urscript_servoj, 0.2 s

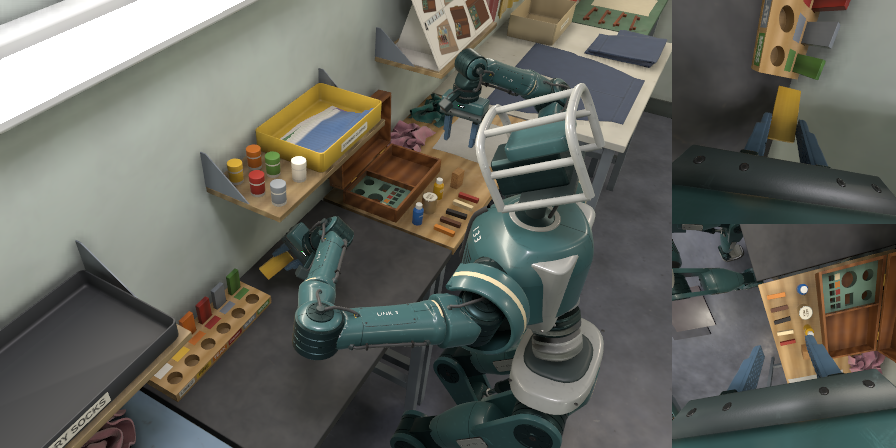R joints 135 69 -94 116 -57 116 -35, 311 -304 1082, 0 0 -100, 100 -1 0, 58. L joints 102 48 -102 118 51 -70 -7, 542 176 921, 71 0 -71, 71 6 70, 35. Torso joints 284. Base. Camera -134 1045 1958, 40 -65 -65, -85 -52 0
servoj([2.3541, 1.2005, -1.6398, 2.0318, -0.9901, 2.0182, -0.6094]) # right
rq_move(120) # right
servoj([1.7817, 0.8352, -1.7874, 2.0559, 0.8946, -1.2295, -0.1275]) # left
rq_move(174) # left
set_torso([0.284])
set_base([0.000, 0.000, 0.0000])

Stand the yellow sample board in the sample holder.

servoj([1.7557, 0.9517, -1.7567, 2.0668, 0.9035, -1.1886, -0.0698]) # left
rq_move(200) # left
